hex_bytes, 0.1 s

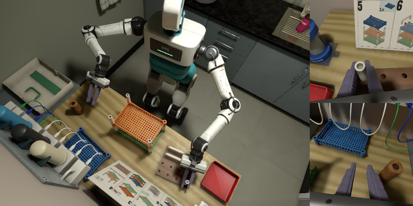R -364 976 528, -37 71 -60, -86 -1 52, 28. L 181 1107 81, -22 71 -67, -95 0 31, 19. Base. Camera 1163, 1 88 47, 100 -1 0

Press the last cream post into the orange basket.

800800800800800800C83800800800800800800FFE800800800
